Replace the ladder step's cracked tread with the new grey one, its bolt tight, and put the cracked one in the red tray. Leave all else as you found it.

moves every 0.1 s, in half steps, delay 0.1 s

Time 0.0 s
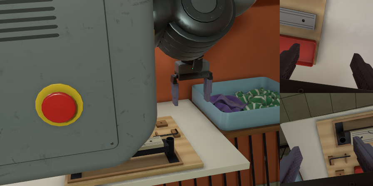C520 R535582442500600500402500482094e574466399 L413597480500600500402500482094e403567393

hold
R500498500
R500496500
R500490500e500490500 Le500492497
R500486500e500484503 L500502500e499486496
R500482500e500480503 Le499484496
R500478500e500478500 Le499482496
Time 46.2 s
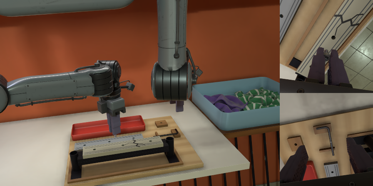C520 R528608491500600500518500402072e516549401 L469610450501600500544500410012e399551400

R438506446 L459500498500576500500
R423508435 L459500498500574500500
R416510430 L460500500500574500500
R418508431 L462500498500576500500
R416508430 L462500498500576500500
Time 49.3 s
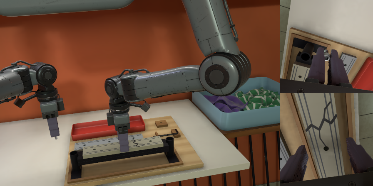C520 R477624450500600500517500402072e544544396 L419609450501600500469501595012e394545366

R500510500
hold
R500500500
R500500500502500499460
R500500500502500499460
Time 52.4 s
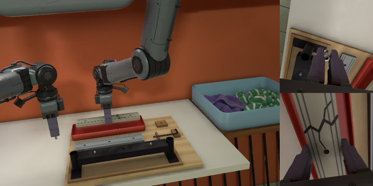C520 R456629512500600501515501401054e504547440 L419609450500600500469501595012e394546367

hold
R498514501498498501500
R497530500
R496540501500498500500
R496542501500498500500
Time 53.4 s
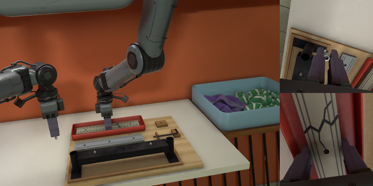C520 R455640513500600500517500401054e500544445 L419609450501600500469501595012e394546367

hold
hold
R500496500
R500476500
R501454494500500500506
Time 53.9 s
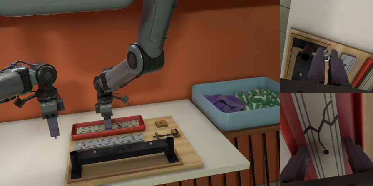C520 R455639512500600500517500401068e501545444 L419609450501600500469501595012e395546367

R504446472
R511450445
R516472417
R516494404499498498500
R516512399
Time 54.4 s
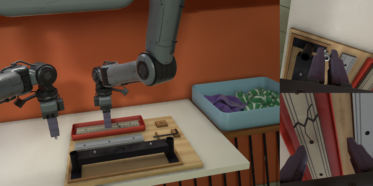C520 R457628502500600500517500401074e509549431 L419609450501600499469501595012e395546367

R516522409
R511534440
R504540475
R501528494
R499512498
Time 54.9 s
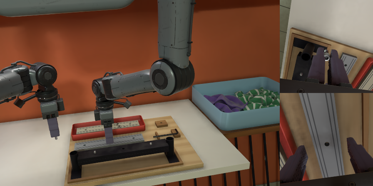C520 R460636482500600500518500402074e517551419 L419609450500600500469501595012e394546367

hold
hold
hold
R500508500
R500516500501500502500
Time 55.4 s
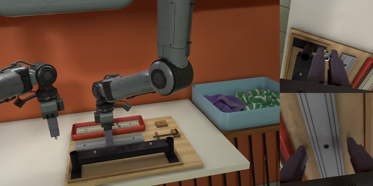C520 R459637482500600500518500402074e516551419 L419609450501600500469501595012e394546367

R500520500
R502520499
hold
hold
R498500501
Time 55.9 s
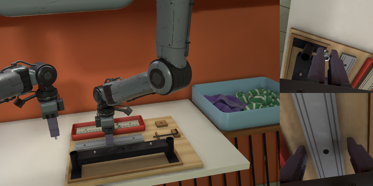C520 R460641482500600500518500402074e515551420 L419609450501600500469501595012e394546367

hold
R500500500500500500460
R500500500500500500460
R500500500500500500460
R500500500500500500460
R500500500500500500460
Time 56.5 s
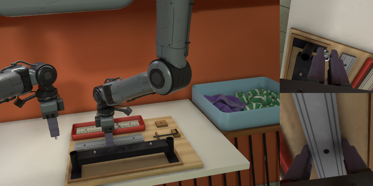C520 R459641482499600500518500402054e515551420 L419609450501600500469501595012e394546367

R500500500500500500490
R500496500500500500490
R502480499500500500490
R505460496
R514444482
R524434465
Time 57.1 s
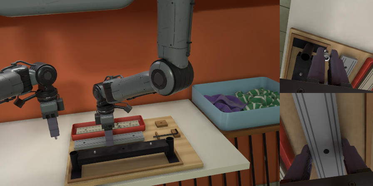C520 R460635481499600500518500402054e519551416 L419609450501600500469501595012e395546367

R534432448
R538440440
R539454432499500498500
R542468425
R541486420
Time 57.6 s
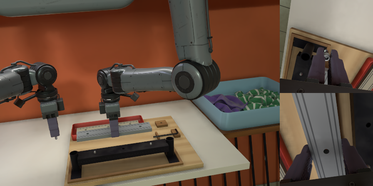C520 R470619465500600500518500402054e536548402 L419609450501600499469501595012e395546367

R537504421
R523522443
R513530471e510492483
R503520490
R499506496
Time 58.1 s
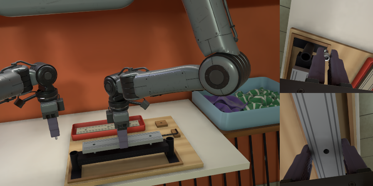C520 R477623450500600500518500402054e544544395 L419609450500600500469501595012e394546367

hold
hold
R499504498
R499506498
R500508500501500502500
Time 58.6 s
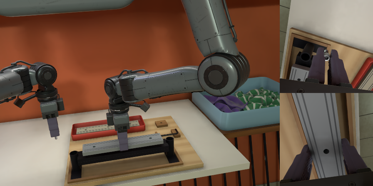C520 R477624450500600500518500402054e544544395 L419609450501600500469501595012e394546367

R500510500
R500510500
R498508501
R501504502
hold
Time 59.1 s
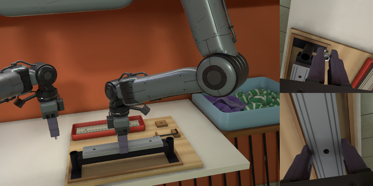C520 R476626450499600500518500402054e543544395 L419609450501600500469501595012e394546367

hold
R500502500500500500516
hold
hold
hold
hold
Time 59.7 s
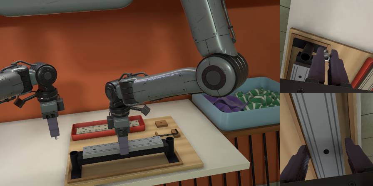C520 R476626450499600500518500402070e543544395 L419609450501600500469501595012e394546367

hold
R500496500
R500478500
R505460504500500500460
R529454516508500501460
R555460531517500503460
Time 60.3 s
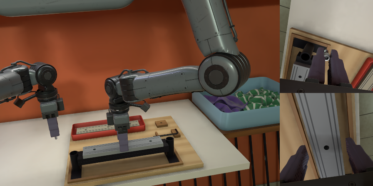C520 R477620451499600501518501402070e548542395 L419609450501600500469501595012e394546367

R578480542521500505500
R584500547524500505500 L502500499500496500500
R587510548525500504460 L509500499500480500500
R588510552525500504469e535466470 L521500502500460500500
R586512553526500506500e532470476 L527500503500442500500
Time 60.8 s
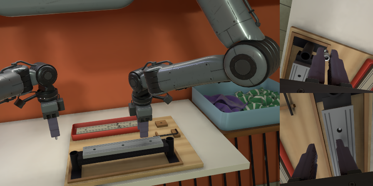C520 R499618463496597522517522404022e559533386 L420609450501600500459501591012e393546367

R583518556526500506500e534474492 L531500502500432500500
R573530563525500504500e525488511 L536500501500428500500
R560542568522500503500e509502523 L534500502500428500500
R541552567520500503500 L533500501500428500500
R528556562517500503500 L536500501500426500500
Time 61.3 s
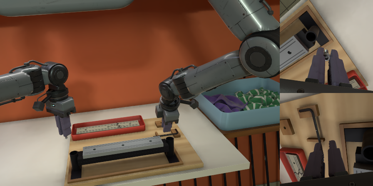C520 R519626479492590543516544412013e564532389 L429609450501600500412500547012e387546371

R513550545 L536500501500426500500
R501538529503500500500 L534500502500428500500
R498522514 L534500500500428500500
R499508506 L534500500500428500500
L536500501499428498500
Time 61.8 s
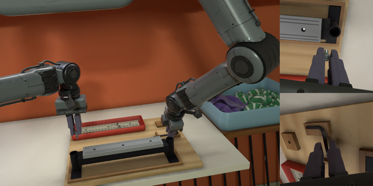C520 R522636488491587549516550415013e560536395 L439609450500600500402500479012e384548379

L536500501499428498500
L536500501500426500500
L536500501500426500500
L536500501500428500500
L536500501500428500500
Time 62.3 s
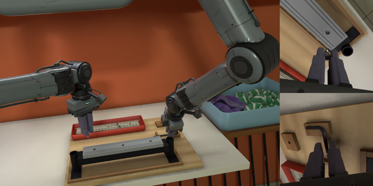C520 R522636488491587549516550415013e560536395 L449609450500600500439500420012e386549387

L534500502500428500500
R500502500 L536500501500428500500
L534500500500428500500
R500500500 L534500500500426500500
L536500501500426500500
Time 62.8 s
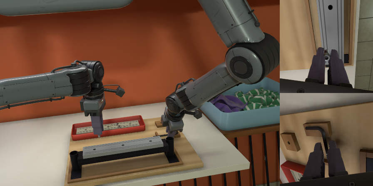C520 R522636488491587549516550415013e560537395 L458609450500600500505500400012e392550396

L536502501500428500500
L536504501500432500500
L537506500500436500500
L538510502500440500500
L540516500500446500500e544500500
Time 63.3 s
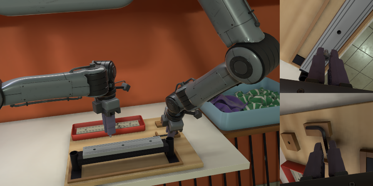C520 R522636488491587549516550415013e560536395 L467610450500600500560500420012e400551401

L538522497500460500500e546498489
L532522499502476499500
L520516500502490499500
L507508500500496500500
hold
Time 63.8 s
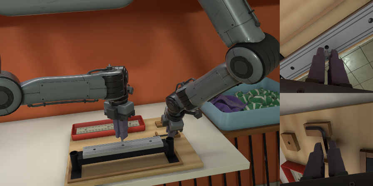C520 R522636488491587549516549415013e560537395 L476615450500600501583500444012e412550399

L500500500
hold
hold
L500508500
L500518500
L500520500
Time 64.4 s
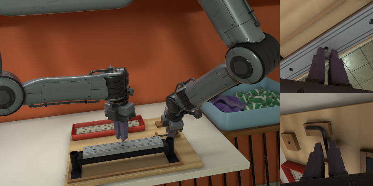C520 R522636488491587549516550415013e560537395 L476617450500600500583500444012e413549397

L501518502
L500520500
L500520500
L499514498
hold
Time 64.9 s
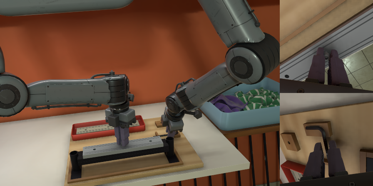C520 R522636488491587549516550415013e560537395 L476622450500600500583500444012e416549394

L500502500
hold
L500502500500508500500
R491506501503502500500 L500502500500546500500
R484512505 L500502500500588500500
R486514505 L500502500500608500500
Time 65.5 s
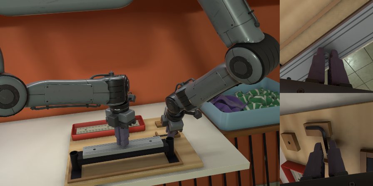C520 R520637488491586550515550415013e558538396 L477622450500600500568500426012e413549395

R497512510500500500487 L500502500500610500500
R501508504 L498502501500610500500
L498502501501612502500
R500502500 L498502501501612502500
L498502501500612500500
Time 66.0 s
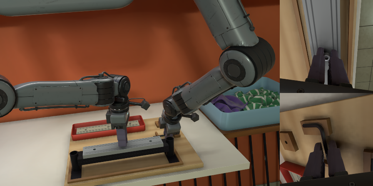C520 R519639490491586550515551415011e557539397 L477622450500600500470500405012e406550398

L498502501500612500500
L500502503501612502500
L500502503501610502500
L500502503500610500500
L500502503502612499500e492500526
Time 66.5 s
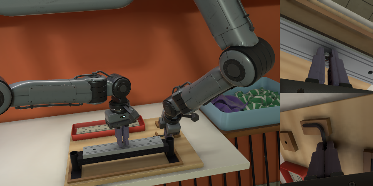C520 R519640490491586550515551415005e557539397 L476622450500600500403500478012e403551401

R500498500 L500502503502612499500
R500484500 L500502503500610500500
R501468502 L501502502501610502500
R503460500 L501502502503612500500
R502462499 L501502502502612499500
